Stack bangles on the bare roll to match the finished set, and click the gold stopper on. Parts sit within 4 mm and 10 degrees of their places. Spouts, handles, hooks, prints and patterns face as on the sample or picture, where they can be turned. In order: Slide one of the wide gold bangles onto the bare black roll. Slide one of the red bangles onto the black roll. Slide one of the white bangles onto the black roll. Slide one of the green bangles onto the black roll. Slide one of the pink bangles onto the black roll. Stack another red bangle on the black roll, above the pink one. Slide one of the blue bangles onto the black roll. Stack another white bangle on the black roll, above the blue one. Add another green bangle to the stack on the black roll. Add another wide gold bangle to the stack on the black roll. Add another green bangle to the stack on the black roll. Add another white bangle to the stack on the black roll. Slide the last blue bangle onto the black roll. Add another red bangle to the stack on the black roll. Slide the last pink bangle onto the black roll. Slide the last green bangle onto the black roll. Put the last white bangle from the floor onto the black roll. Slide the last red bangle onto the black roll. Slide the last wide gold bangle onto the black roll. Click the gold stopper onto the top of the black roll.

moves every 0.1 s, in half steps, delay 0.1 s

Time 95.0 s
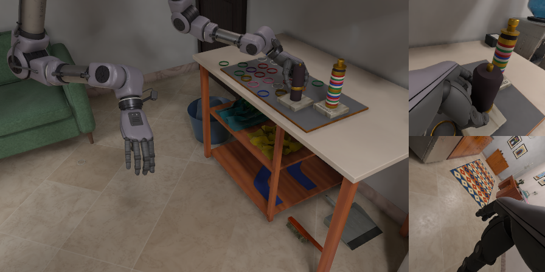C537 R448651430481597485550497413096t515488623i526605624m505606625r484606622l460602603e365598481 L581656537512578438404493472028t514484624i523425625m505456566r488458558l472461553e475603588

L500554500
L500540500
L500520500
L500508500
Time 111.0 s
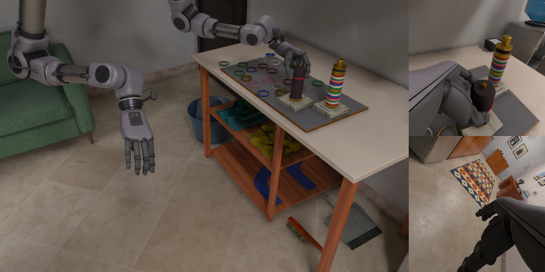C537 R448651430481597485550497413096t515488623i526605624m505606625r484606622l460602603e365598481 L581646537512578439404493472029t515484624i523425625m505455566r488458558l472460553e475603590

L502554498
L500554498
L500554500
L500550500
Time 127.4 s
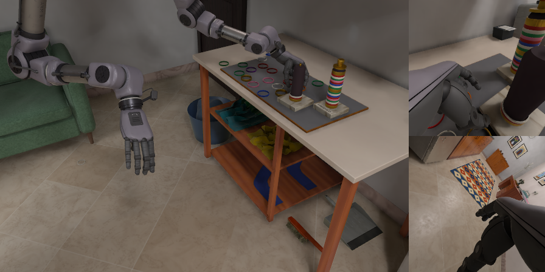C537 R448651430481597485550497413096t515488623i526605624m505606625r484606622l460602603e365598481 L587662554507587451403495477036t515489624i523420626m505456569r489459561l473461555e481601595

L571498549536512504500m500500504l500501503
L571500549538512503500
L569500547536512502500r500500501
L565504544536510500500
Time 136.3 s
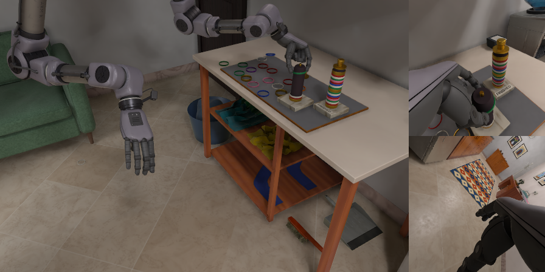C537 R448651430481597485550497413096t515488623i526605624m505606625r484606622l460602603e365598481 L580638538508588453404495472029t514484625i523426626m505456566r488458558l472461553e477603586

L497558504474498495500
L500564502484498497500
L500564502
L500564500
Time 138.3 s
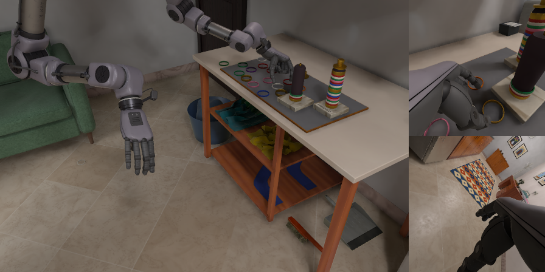C537 R448651430481597485550497413096t515488623i526605624m505606625r484606622l460602603e365598481 L571661563509589454404495472036t515489625i524419626m505457571r489459563l473462557e469599606

L471504560537502507500r500501502
L473504558537502509500r500500501
L476508555537500509500r500500501
L479512549535500506500
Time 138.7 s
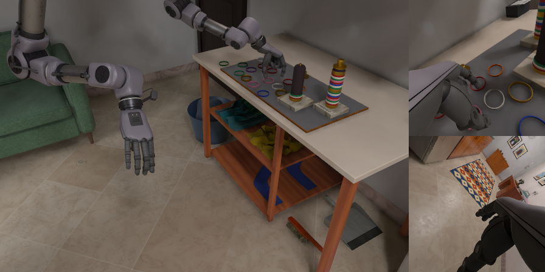C537 R448651430481597485550497413096t515488623i526605624m505606625r484606622l460602603e365598481 L565662577503598480404497472036t515489625i524419626m505457574r489460565l473463559e466596612

L482518533530500505500
L488520520524502504500
L497512508514500502500
L500504502
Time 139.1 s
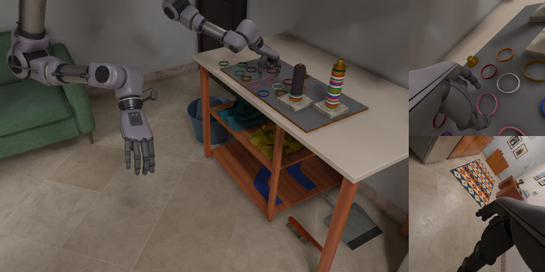C537 R448651430481597485550497413096t515488623i526605624m505606625r484606622l460602603e365598481 L561665584500600499404500473036t515489625i524419626m505457574r489460566l473463559e464597610

hold
hold
L500514500
L502528500498502502500
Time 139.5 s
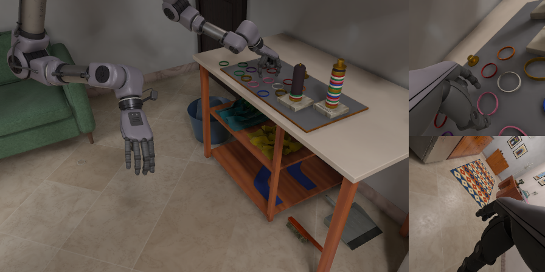C537 R448651430481597485550497413096t515488623i526605624m505606625r484606622l460602603e365598481 L561665584500600500404500472036t515489625i524419626m505457574r489460566l473463559e464598609

L502528500
L500518500500500500500
hold
L498506500
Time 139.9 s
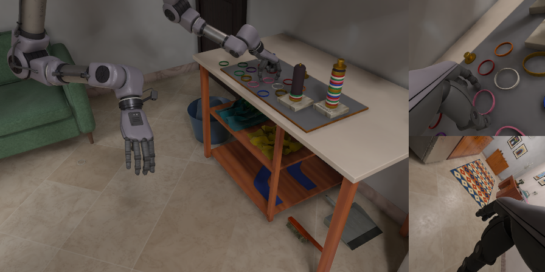C537 R448651430481597485550497413096t515488623i526605624m505606625r484606622l460602603e365598481 L562670585500600500404500473036t515489625i524419626m505457574r489460566l473463559e465598607

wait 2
L498504500t500497500i500503500
L498502500t500494500i500505500
Lt500490500
Lt500491500
Lt500497500i500505500
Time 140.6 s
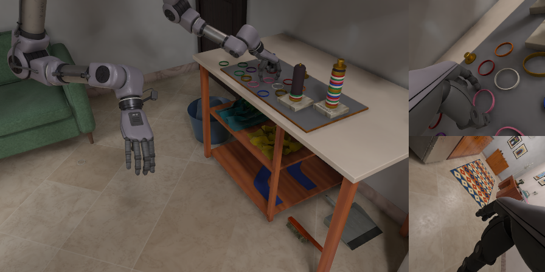C537 R448651430481597485550497413096t515488623i526605624m505606625r484606622l460602603e365598481 L562670584500600500404500472030t515484625i523421626m505457574r489460566l473463559e465599607

Lt500501500i500502500
L498502500t500497499i500505499m500500499r500500499
L498498500m500500497r500500497l500499498
L498486500t500496499l500500498
L501472494t501495500i500504500m500500497r500500497l500500497
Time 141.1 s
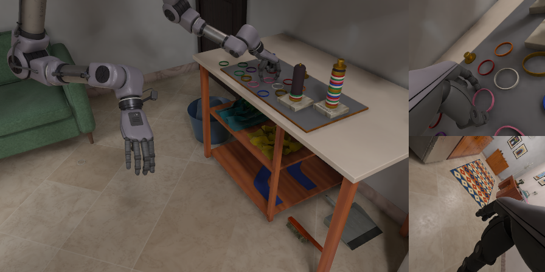C537 R448651430481597485550497413096t515488623i526605624m505606625r484606622l460602603e365598481 L562669584499600500404499472028t515482624i523423625m505457572r489460564l473462558e465599607

L509472469m500500497r500499498l500500498
L519480440r500499498
L525490417l500499499
L526496409
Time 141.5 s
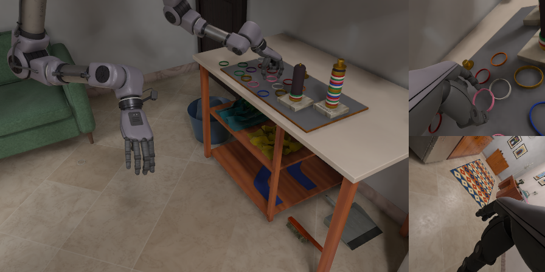C537 R448651430481597485550497413096t515488623i526605624m505606625r484606622l460602603e365598481 L564664576499600500404499472027t515482625i523423626m505457569r489459561l473462556e466600603

L525500413t500496499i500505499
L524502421t500497499i500504499
L519506438t499500500i500500501m500500506r500501505l500501504
L510506467t499502501
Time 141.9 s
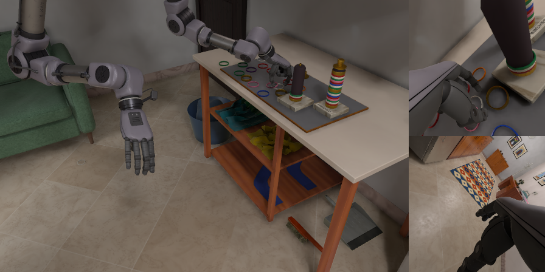C537 R448651430481597485550497413096t515488623i526605624m505606625r484606622l460602603e365598481 L569665559499600500404499472018t516476624i523429625m505457569r488459561l473461555e470605585

Lt500498500i500502500m500500503r500501503l500501503
Lt500501500i500502500m500499501r500500501l500500501
Lr500500501l500500501
Lt500501500m500500501
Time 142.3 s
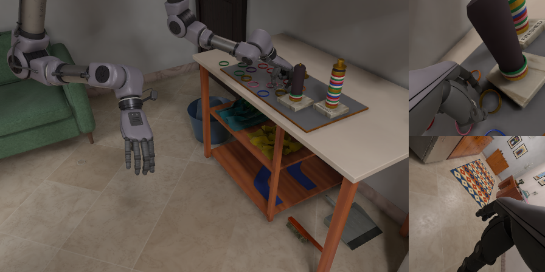C537 R448651430481597485550497413096t515488623i526605624m505606625r484606622l460602603e365598481 L570665556499600500404499472019t515477624i523429625m505457574r489460565l473462559e471605581

L500500500500502500500t500503500i500497500
L497500504500510498500t500506500i501494500
L497500508501520494500t500510500i501491500
L496500510501530494500t500509500i501492500
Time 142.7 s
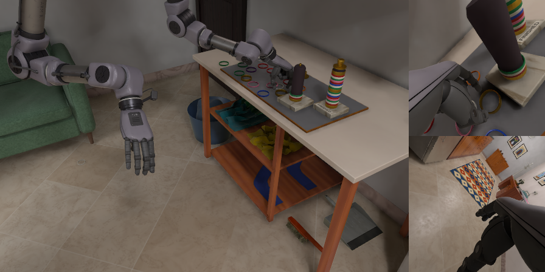C537 R448651429481597485550497413096t515488623i526605624m505606625r484606622l460602603e365598481 L570665557500600500403500477025t515481624i523425626m505457575r489460566l473462560e471605581

L496500510499536496500
L498500512498538498500
L498500512501538496500
L496500511501536496500
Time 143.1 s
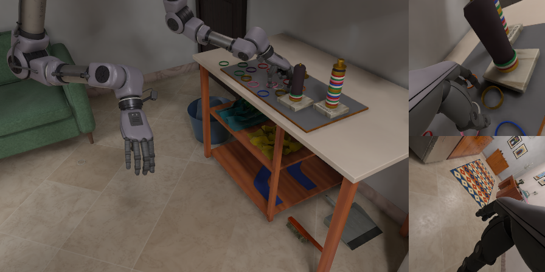C537 R448651430481597485550497413096t515488623i526605624m505606625r484606622l460602603e365598481 L569665559503600500400503503036t515489624i524419626m505457575r489460566l473462560e469604589

L494500509501538496500
L496500511501538496500
L498500512501538496500
L496498511501538496500
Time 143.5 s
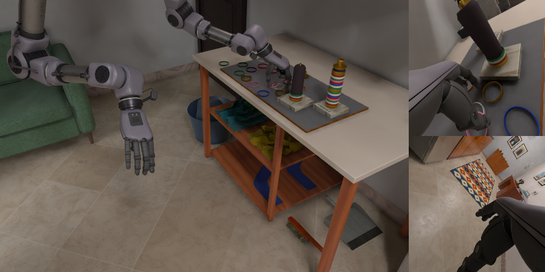C537 R448651430481597485550497413096t515488623i526605624m505606625r484606622l460602603e365598481 L568665561506600500405506530036t515489624i524419626m505457575r489460566l473462560e469602598

L496498510501538496500
L496500511503538496500
L496500511503536496500
L496500510503538496500
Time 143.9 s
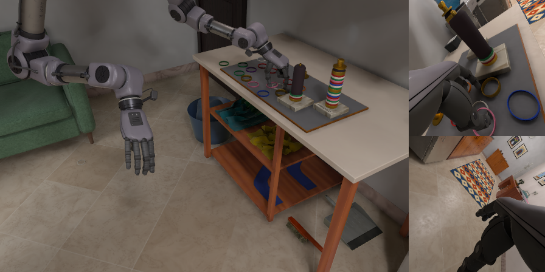C537 R448651430481597485550497413096t515488623i526605624m505606625r484606622l460602603e365598481 L568665563509600499417508555036t515489624i524419626m505457575r489460566l473462560e471598606

L496500510502538498500
L496500511502538498500
L496500511503536496500
L494500511503538496500
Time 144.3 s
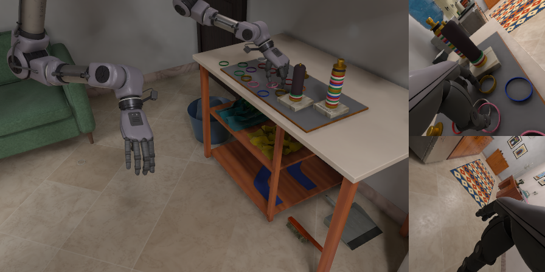C537 R448651430481597485550497413096t515488623i526605624m505606625r484606622l460602603e365598481 L567665565511599498435509576036t515489624i524419626m505457575r489460566l473462560e475594613

L494500509505538497500
L496500510505538497500
L496500510505538497500
L496498510503536496500
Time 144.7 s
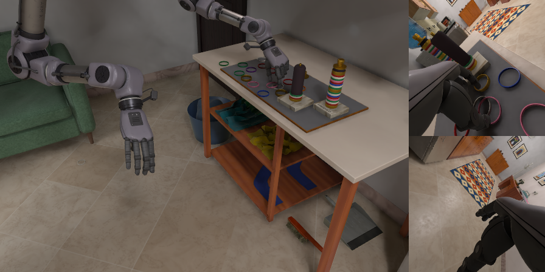C537 R448651430481597485550497413096t515488623i526605624m505606625r484606622l460602603e365598481 L566665567514599498458508590036t515489624i524419626m505457575r489460566l473462560e480591618

L496498510503534496500
L497500508503528496500
L497500506503522496500
L497500504502512498500
